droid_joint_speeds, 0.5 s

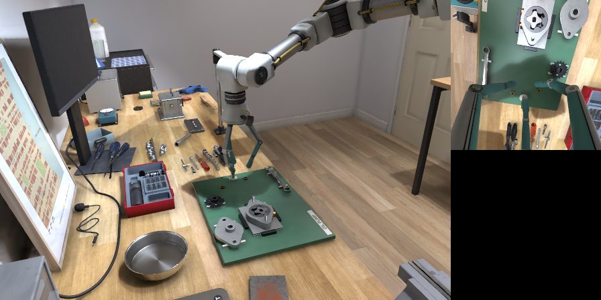R joints 63 69 -82 92 80 -74 47, 523 -507 105, -1 0 -100, 92 -39 -1, 46, tips 0 -30 199, 25 15 199, -26 15 199. Torso joints 489. Base. Camera 834 381 605, -26 -86 -43, -95 32 -5

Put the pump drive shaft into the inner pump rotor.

[-0.03, 0.02, 0.05, -0.22, 0.07, 0.02, -0.09, 0.73, 0.000, 0.000, 0.000, 0.000, 0.000, 0.000, 0.000, 0.000, 0.000, 0.000, 0.000, 0.000, 0.000]
